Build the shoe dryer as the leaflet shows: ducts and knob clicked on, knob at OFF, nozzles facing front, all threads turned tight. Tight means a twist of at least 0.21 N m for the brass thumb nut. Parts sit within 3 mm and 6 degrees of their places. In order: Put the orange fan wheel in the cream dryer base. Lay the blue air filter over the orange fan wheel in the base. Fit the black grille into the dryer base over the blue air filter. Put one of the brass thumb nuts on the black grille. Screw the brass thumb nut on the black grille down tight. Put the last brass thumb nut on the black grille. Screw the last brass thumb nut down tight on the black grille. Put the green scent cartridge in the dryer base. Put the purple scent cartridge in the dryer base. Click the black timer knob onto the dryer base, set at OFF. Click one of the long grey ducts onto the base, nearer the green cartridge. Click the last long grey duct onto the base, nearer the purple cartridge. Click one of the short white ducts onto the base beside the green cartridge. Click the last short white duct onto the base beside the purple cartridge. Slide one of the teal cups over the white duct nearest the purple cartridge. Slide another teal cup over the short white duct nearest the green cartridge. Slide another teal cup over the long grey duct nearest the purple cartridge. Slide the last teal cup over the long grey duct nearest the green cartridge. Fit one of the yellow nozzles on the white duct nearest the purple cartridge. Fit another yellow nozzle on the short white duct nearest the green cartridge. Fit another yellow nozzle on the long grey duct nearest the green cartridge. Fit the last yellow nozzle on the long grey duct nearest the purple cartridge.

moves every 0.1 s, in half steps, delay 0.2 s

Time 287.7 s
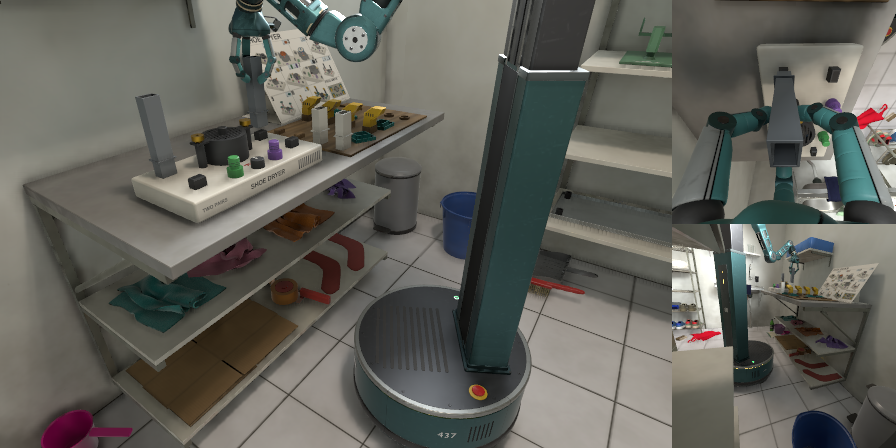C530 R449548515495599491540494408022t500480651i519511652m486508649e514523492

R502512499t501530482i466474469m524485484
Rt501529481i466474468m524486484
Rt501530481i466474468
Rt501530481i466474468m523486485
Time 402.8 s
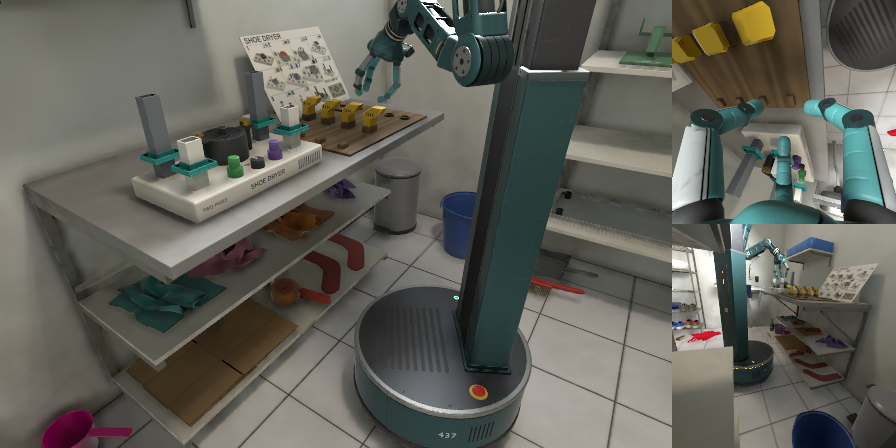C530 R524561534462592510511515402055t500464652i531518652m469518652e569530454

R552540583520540511500
R535546561510526508500
R519546530505512503500
R506530509
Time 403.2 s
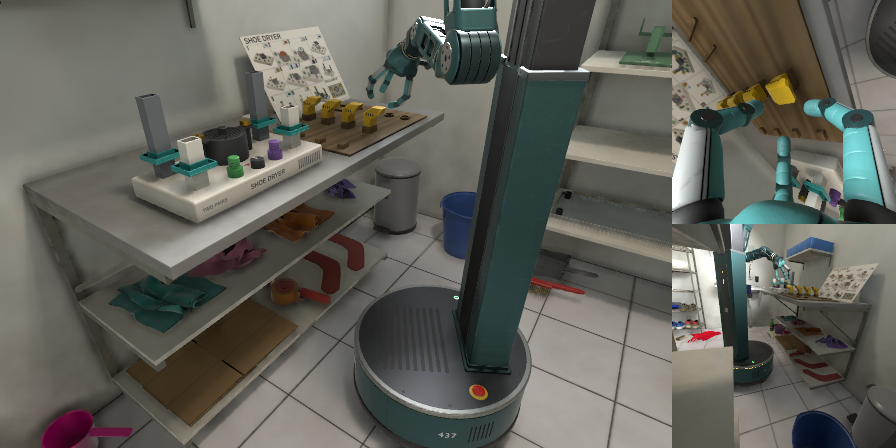C530 R535568551459583537481532407055t500464652i531518652m469518652e561528446

R502510501
R500502500
hold
hold
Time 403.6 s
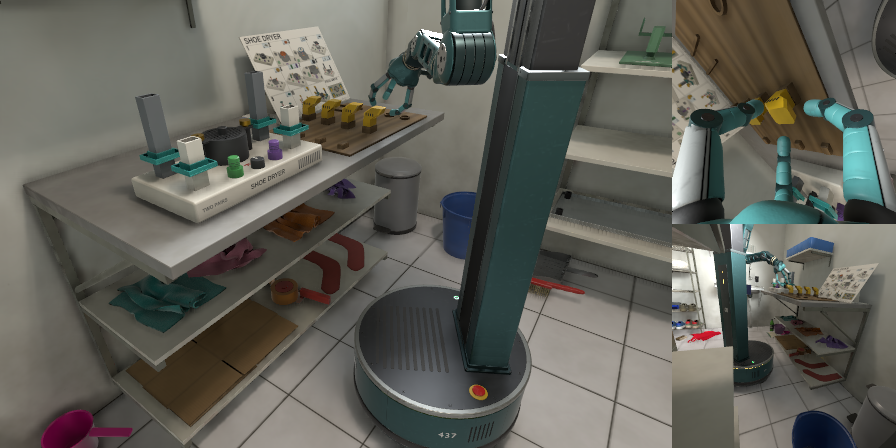C530 R536573553460583539479533408055t500464652i531518652m469518652e560529448

hold
R499502502
R489508507500502500500
R479518514
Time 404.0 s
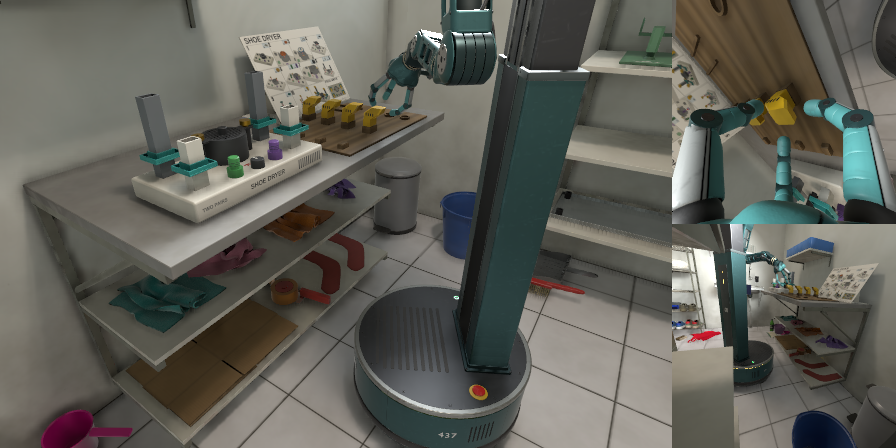C530 R536574553460583539479533408055t500464652i531518652m469518652e560529448

R475532515
R479542514
R486538510
R491528506
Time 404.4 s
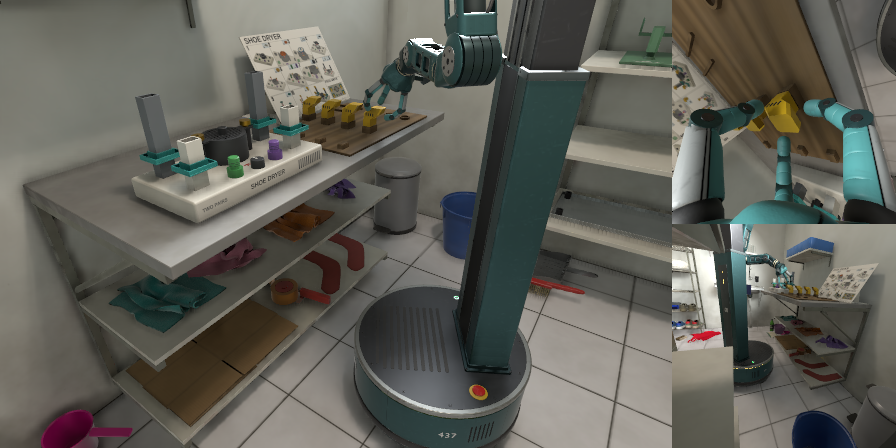C530 R532579555460583539478533408055t500464652i531518652m469518652e563530451

R495514504
hold
R500500500
hold
